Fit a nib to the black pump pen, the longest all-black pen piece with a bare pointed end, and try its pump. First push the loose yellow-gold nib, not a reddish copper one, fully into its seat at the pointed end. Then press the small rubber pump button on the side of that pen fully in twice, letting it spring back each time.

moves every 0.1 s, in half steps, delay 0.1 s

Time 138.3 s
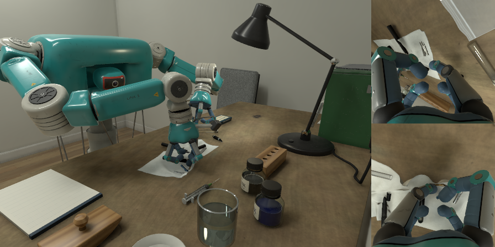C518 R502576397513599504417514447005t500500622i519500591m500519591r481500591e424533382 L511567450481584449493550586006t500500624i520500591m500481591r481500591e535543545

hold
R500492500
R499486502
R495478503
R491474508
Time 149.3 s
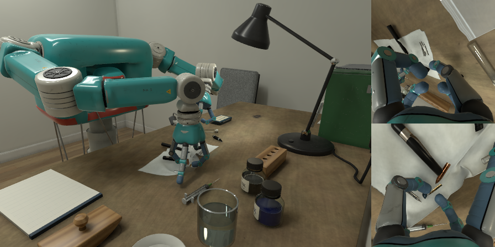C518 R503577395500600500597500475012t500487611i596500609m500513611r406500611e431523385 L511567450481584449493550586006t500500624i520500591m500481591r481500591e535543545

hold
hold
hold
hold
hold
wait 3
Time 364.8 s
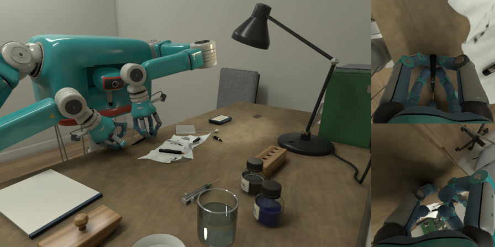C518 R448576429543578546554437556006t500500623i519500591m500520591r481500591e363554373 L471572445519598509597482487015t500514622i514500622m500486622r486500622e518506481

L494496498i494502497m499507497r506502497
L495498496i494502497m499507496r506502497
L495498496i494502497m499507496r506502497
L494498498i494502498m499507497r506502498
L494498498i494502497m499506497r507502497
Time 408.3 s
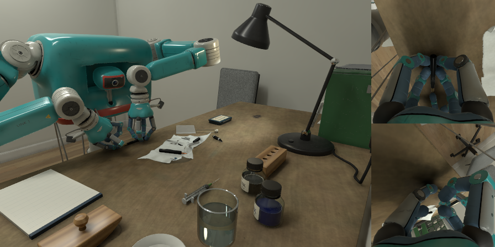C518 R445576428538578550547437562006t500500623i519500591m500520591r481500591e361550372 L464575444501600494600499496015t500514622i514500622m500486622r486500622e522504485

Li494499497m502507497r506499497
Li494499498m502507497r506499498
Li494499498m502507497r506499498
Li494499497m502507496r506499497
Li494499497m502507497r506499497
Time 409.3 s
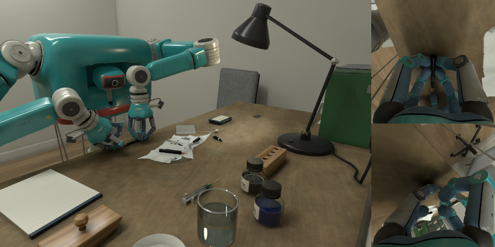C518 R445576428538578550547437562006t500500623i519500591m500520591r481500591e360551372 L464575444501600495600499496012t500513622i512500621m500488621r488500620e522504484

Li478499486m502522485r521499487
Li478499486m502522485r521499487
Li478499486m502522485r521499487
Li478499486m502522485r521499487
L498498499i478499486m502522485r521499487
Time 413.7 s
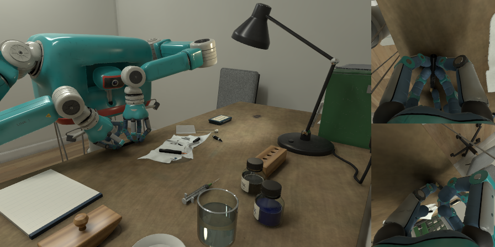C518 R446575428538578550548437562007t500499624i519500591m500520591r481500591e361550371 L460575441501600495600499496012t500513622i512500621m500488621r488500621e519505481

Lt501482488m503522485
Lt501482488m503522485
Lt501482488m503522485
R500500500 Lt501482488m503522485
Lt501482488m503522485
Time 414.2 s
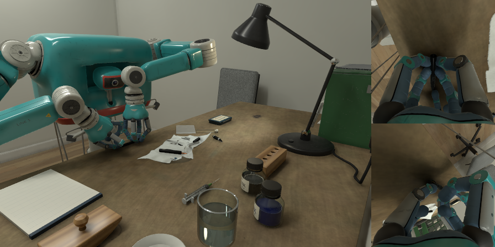C518 R446575428538578550547437562006t500500623i519500591m500520591r481500591e361550371 L460575441501600495600499496012t500513622i512500621m500488621r488500621e519505481

Lt501482488m503522485
R499498502 Lt501482488m503522485
Lt501482488m503522485
Lt501482488m503522485
Lt501482488m503522485
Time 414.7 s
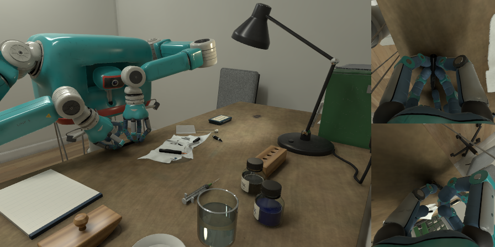C518 R446575428538578550547437562006t500500623i519500591m500520591r481500591e361550371 L460575441501600495600499496012t500513622i512500621m500488621r488500621e519505481

R504492495 L500496500499500502500t501482488m503522485
R507486488 L500492497495500503500t501482488m503522485
R511482483 L501490496491500508500t501482488m503522485
R512482482 L502488494489500511500t501482488m503522486
R510474485e512494492 L504484495486500517500t501482488m503522486
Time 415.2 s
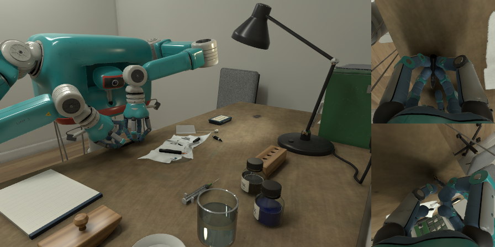C518 R447573425538578550548437562006t500500623i519500591m500520591r481500591e362548370 L460574440498600491600502496011t500513621i512500621m500488621r488500621e521505483

R506466487 L503480492482500519500t501482488m503522486e535504536
R504458488 L505478491480500522500t501482488m503522485
R504452488 L504474488477498525500t501482488m503522485
R506452492 L506476489476498527500t501482488m503522485
R508452493 L503478490476500527500t501482488m503522485
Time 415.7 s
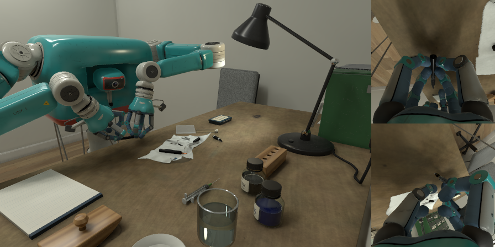C518 R449565421538578550548437562006t500500623i519500591m500520591r481500591e366545367 L461570437481595477598518495011t500513621i512500621m500488621r488500621e530508493

R508454493 L503478490477500525500t501482488m503522485
R509454492 L504476488476500527500t501482488m504522485
R509454495 L506476489476500527500t501482488m504522485
R511454496 L506476489476500524500t501482488m504522485e516528548
R512456497 L504476488476500524500t501482488m504521485e512524543
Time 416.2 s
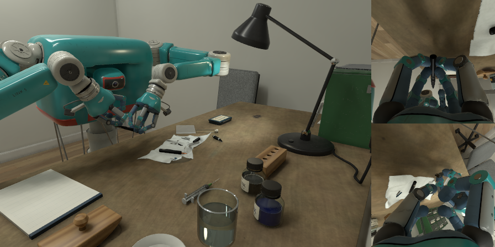C518 R452553419538578550548437562006t500500623i519500591m500520591r481500591e371538363 L462564434459580457591541488011t500513621i512500621m500488621r488500621e537517507

R514458498 L503478490477500525500t501482488m504521485
R514460498 L503480490477500525500t501482488m504521485
R513462500 L503480490479498524500t501482488m504521485
R510470500 L502484494484498518500t501482488m504521485
R507480501 L502488494487500513500t501482488m504521486
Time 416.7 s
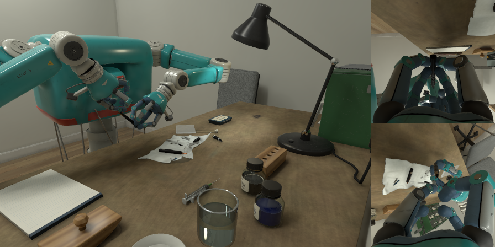C518 R456541418538578550548437562006t500500623i519500591m500520591r481500591e378532362 L463557430441555440578558477011t500513621i512500621m500488621r488500621e539525518

R504488501 Lt501482488m504521486
L500496500t501482488m504521486
L499496502t501482488m504521486
Lt501482488m504521486
Lt501482488m504521486
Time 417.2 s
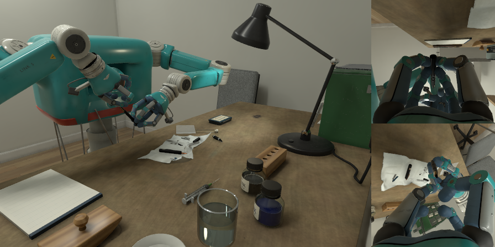C518 R457538418538578550548437562006t500500623i519500591m500520591r481500591e380531361 L463556429439548437575561474011t500513621i512500621m500488621r488500621e539527520

R498506503 Lt501482488m504521486
R498514506 Lt501482488m504521486
R498514506 Lt501482488m504521486
R496510505 Lt501482488m504521486
R495506503 Lt501482488m504521486
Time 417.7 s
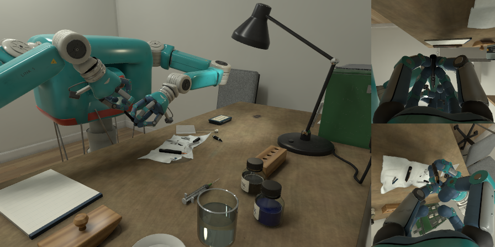C518 R457541419538578550548437562006t500500623i519500591m500520591r481500591e380532362 L463556429439548437575561474011t500513621i512500621m500488621r488500621e539527520

R494504501 Lt501482488m504521486
R494502501 Lm504521485
R494502501 Lm504521485
R494500501 Lt501482488m504521486
R494500501 Lt501482488m504521486
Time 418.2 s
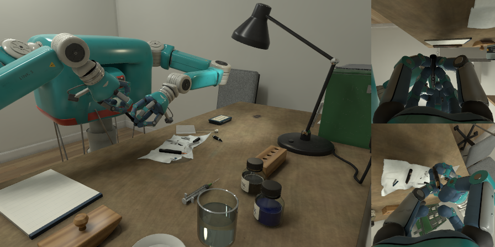C518 R456543419538578550548437562006t500500623i519500591m500520591r481500591e378533362 L463556429439548437575561473011t500513621i512500621m500488621r488500621e539527520

R496500499 Lt501482488m504521486
R496500499 Lt501482488m504521486
R494500501 Lt501482488m504521486r519501488
R494500501 Lt501482488m504521486r519501488
R494500501 Lt501482488i479501486m504521486r519501488
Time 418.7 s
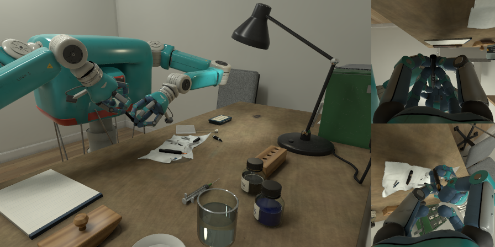C518 R455543419538578550548437562006t500500623i519500591m500520591r481500591e377533362 L463556429439548437575561474011t500513621i512500621m500488621r488500621e539527520

R496500502 Lt501482488i479501486m504521486r519501488
R496500502 Lt501482488i479501486m504521486r519501488
Lt501482488i479501486m504521486r519501488
Lt501482488i479501486m504521486r519501488
Lt501482488i479501486m504521486
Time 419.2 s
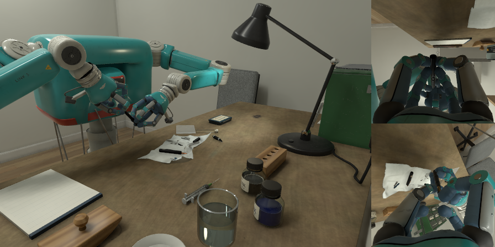C518 R454544419538578550548437562006t500500623i519500591m500520591r481500591e375534362 L463556429439548437575561474011t500513621i512500621m500488621r488500621e539527520

Lt501482488i479501486m504521486
R500496503 Lt501482488i479501486m504521486
Lt501482488i479501486m504521486r519501489
R498496503 Lt501482488i479501486m504521486r519501489
Lt501482487i479501486m504521486r519501488
R496498502 Lt501482487i479501486m504521486r519501488
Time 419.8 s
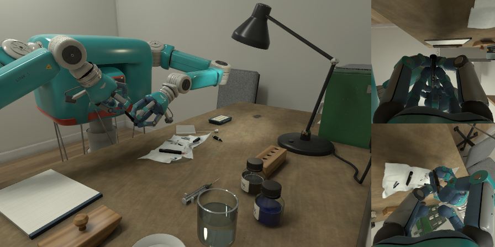C518 R454544419538578550548437562006t500500623i519500591m500520591r481500591e376534362 L463556429439548437575561473011t500513621i512500621m500488621r488500621e539527520

R495500503 Lt501482488i479501486m504521486r519501488
Lt501482488i479501486m504521486r519501488
R496498505t500501500 Lt501482488i479501486m504521486r519501488
R496498505 Lt501482488i479501486m504521486r519501488
R495498503 Lt501482488i479501486m504521486r519501489
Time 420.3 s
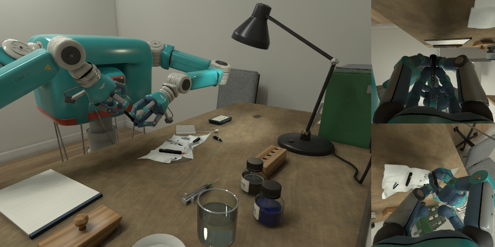C518 R453544420538578550548437562007t500500624i519500591m500520591r481500591e375534362 L463556429439548437575561473011t500512621i512500621m500488621r488500621e539527520

Rt500501499 Lt501482488i479501486m504521486r519501489
Lt501482488i479501486m504521486r519501488
Lt501482488i479501486m504521486r519501488
Lt501482488i479501486m504521486r519501488
Lt501482488i479501486m504521486r519501488
R498496503 Lt501482488i479501486m504521486r519501488
R496496505 Lt501482488i479501486m504521486r519501488
R495496506 Lt501482488i479501486m504521486r519501488
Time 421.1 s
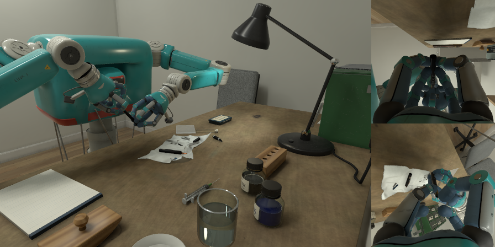C518 R452544420538578550548437562006t500500623i519500591m500520591r481500591e375534362 L463556429439548437575561473011t500512621i512500621m500488621r488500621e539527520

R498496506 Lt501482488i479501486m504521486r519501488
R498496506 Lt501482488i479501486m504521486r519501488
R498496506 Lt501482488i479501486m504521486r519501488
R498496506 Lt501482488i479501486m504521486r519501488
R498496506 Lt501482488i479501486m504521486r519501488
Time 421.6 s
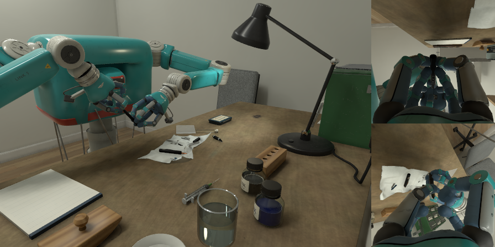C518 R452544421538578550548437562006t500500623i519500591m500520591r481500591e375534362 L463556429439548437575561473011t500512621i512500621m500488621r488500621e539527520

R499494504 Lt501482488i479501486m504521486r519501488
R499494504 Lt501483488i479501486m504521486r519501488
Lt501483488i478501486m504521486r519501488
Lt501483488i478501486m504521486r519501488
Lt501483489i478501486m504521486r519501489
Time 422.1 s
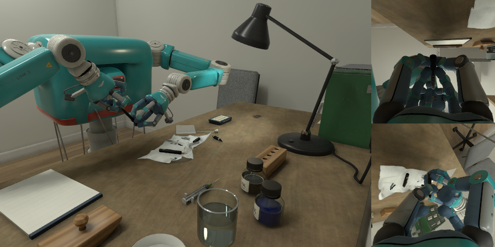C518 R452543422538578550548437562006t500500623i519500591m500520591r481500591e376534362 L463556429439548437575561474011t500512621i512500621m500488621r488500621e539527520

Lt501483489i478501486m504521486r519501489
Lt501483489i478501486m504521486r519501489
R496498502 Lt501483489i478501486m504521486r519501489
R493500502 Lt501483489i478501485m504521486r519501488
R492498501 Lt501483489i478501485m504521486r519501488
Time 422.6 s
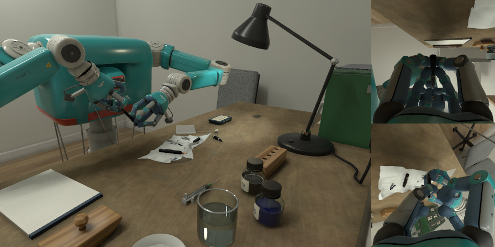C518 R452543422538578550548437562006t500500623i519500591m500520591r481500591e376534362 L463556429439548437575561474011t500512621i512500621m500488621r488500621e539527520

R491496498 Lt501483489i478501485m504521486r519501488
R491494495 Lt501483489i478501485m504521486r519501488
R492494494 Lt501483489i478501485m504521486r519501488
R495494496 Lt501483489i478501485m505521486r519501488
Lt501483489i478501485m505521486r519501488
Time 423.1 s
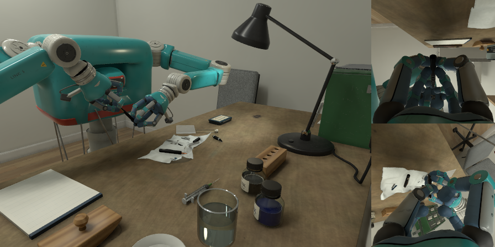C518 R449543421538578550548437562006t500500623i519500591m500520591r481500591e373533362 L463556429439548437575561473011t500512621i512500621m500488621r488500621e539527520

Lt501483489i478501485m505521486r519501488
Lt501483489i478501485m505521486r519501488
R498496499 Lt501483489i478501485m505521486r519501488
R493486492 Lt501483489i478501485m505521486r519501488
R485474483 Lt501483489i478501485m505521486r519501488
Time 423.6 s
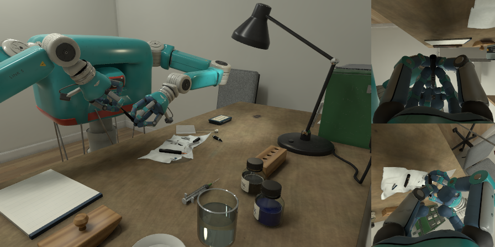C518 R449542421538578550548437562006t500500623i519500591m500520591r481500591e373533362 L463556429439548437575561474011t500512621i512500621m500488621r488500621e539527520

R477462474 Lt501483489i478501485m505521486r519501488
R474454469 Lt501483489i478501485m505521486r519501488
R474456472 Lt501483489i478501485m505521486r519501488
R480464477 Lt501483489i478501485m505521486r519501488
R488478486 Lt501483489i478501485m505521486r519501488
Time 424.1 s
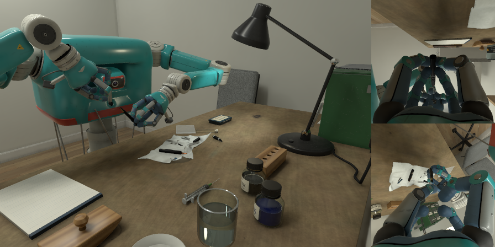C518 R443532413538578550548437562006t500500623i519500591m500520591r481500591e366527360 L463556429439548437575561473011t500512621i512500621m500488621r488500621e539527520

Lt501483489i478501485m505521486r519501488
Lt501483489i478501485m505521486r519501488
Lt501483489i478501485m505521486r519501488
Rt500499501i501500500r500500501 Lt501483489i478501485m505521486r519501488
Rt500483507i507500512m500506512r494500513 Lt501483490i478501485m505521486r519501488
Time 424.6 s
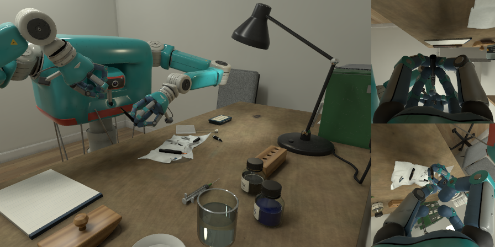C518 R443531412538578550548437562006t500500623i519500591m500520591r481500591e365525360 L463556429439548437575561474011t500512621i512500621m500488621r488500621e539527520

Rt500448508i532500528m500532528r468500529 Lt501483490i478501485m505521486r519501488
Rt500416492i566500522m500566522r434500522 Lt501483490i478501485m505521486r519501488
Rt500413472i576500500m500576500r424500500 Lt501483489i478501485m505521486r519501488
Rt500441469i560500481m500560481r440500481 Lt501483489i478501485m505521486r519501488
Rt500471476i531500479r469500479 Lt501483489i478501485m505521486r519501488
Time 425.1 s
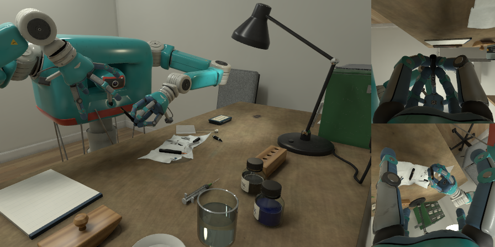C518 R443531412538578550548437562126t500424623i574500620m500575620r426500620e365525360 L463556429439548437575561474011t500512621i512500621m500488621r488500621e539527520

Rr488500488 Lt501483489i478501485m505521486r519501488
Rm500504495 Lt501483489i478501485m505521486r519501488
Lt501483489i478501485m505521486r519501488
R499494502 L499494502t501483489i478501485m505521486r519501488
R499484502e499488502 L499482502t501483489i478501485m505521486r519501488e490522510
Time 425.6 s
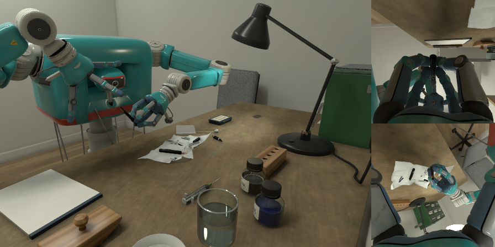C518 R443531412538578550548437562126t500395599i604500600m500603601r397500601e365525360 L463556429439548437575561474011t500512621i512500621m500488621r488500621e539527520

R499468502e496472505 L500468500t501483489i478501485m505521486r519501488e480530515
R498456503e495458503 L499456502t501483489i478501485m505521486r519501488e476518514
R499448502e498452503 L499448502t501483489i478501485m505521486r519501488e477504510
R500444500e499448502 L500444500t501483489i478501485m505521486r519501488e481492508
R499450502e498454503 L499450502t501483489i478501484m505521486r519501488e483484505
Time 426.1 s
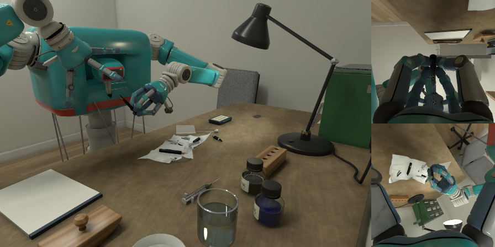C518 R443520412538578550548437562126t500395599i604500600m500603602r396500601e365516360 L463545429438548437575561473011t500512621i512500621m500488621r488500621e535530523

R499456502e495458503 L497456500t501483489i478501484m505521486r519501488e485480506
R499456502e496458505 L497456500t501483489i478501484m505520486r519501488e486478504
R499454502e498456503 L500454500t501483489i478501485m505520486r519501488e486476504
R499454502e498458503 L499454502t501483489i478501485m505520486r519501488e486476504
R500456500e498458503 L499456502t501483489i478501485m505520486r519501488e486476504
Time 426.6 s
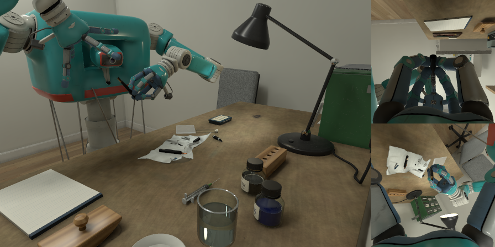C518 R443508412538578550548437562126t500395599i604500600m500603602r396500601e364503361 L463533429438548438575561473011t500513621i512500621m500488621r488500621e530524524

R500458500e496458502 L500456500t501483489i478501485m505520486r519501488e486478504
R499460502e496462502 L499460502499500502500t501483489i478501485m505520486r519501488e483482505
R497468500e493468505 L499470502t501483489i478501485m505520486r519501488e481486508
R499482502e495480503 L499484502t501483489i478501485m505520486r519501488e482498506
Lt501483489i478501485m505520486r519501488e489506501
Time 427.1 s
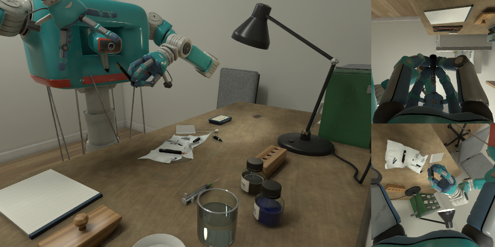C518 R443498412538578550548437562126t500395599i604500600m500603602r396500601e364492362 L463523429438547437574561473011t500513621i512500621m500488621r488500621e526519525

L500498500t501483489i478501485m505520486r519501488
R500496500 Lt501483489i478501485m505520486r519501488
Lt501483489i478501485m505520486r519502488
Lt501483489i478501485m505520486r519502488
R503494502499502502500 L500496500496498499500t501483489i478501485m505520486r519502488
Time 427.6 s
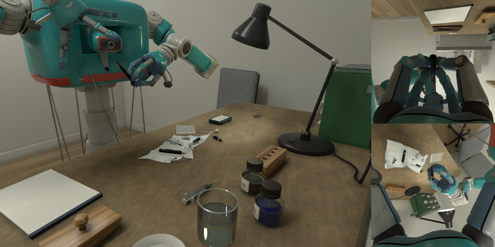C518 R443498412538578550548437562126t500395599i604500600m500603601r396500601e363492362 L463523429438547437574561473011t500513621i512500621m500488621r488500621e525519525

R509490505495504503500 L503496500490498500500t501483489i478501485m505520487r519502488
R515488507492508507500 L507494498483498499500t501483489i478501485m505520487r519502488
R519486508491510508500 L508494496474498500500t501483489i478501485m505520487r519502488
R521486509490510510500 L509494495470498499500t501483489i478501485m505520487r519502488
R523484510489510511500 L512492494467498500500t501483489i478502485m505520487r519502488
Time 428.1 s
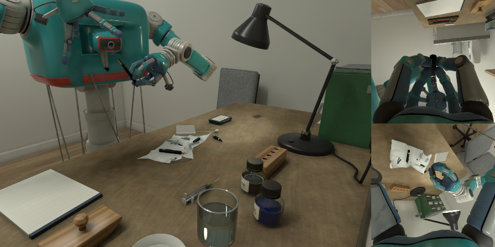C518 R446496413537583543555444562126t500395599i604500600m500603601r396500601e370488361 L465522428439537430575556465011t500513621i512500621m500488621r488500621e523523529

R525484510487512513500 L512492494464498500500t501483489i478502485m505520487r519502488
R528484510487514513500 L511492493463498501500t501483489i478502485m505520487r519502488
R528486512487514513500 L509492495465498503500t501483489i478502485m505520487r519502488
R528486512487514513500 L509494495465498505500t501483489i478502485m505520487r519502488
R530486514486514514500 L511494493467498510500t501483489i478502485m505520487r519502488
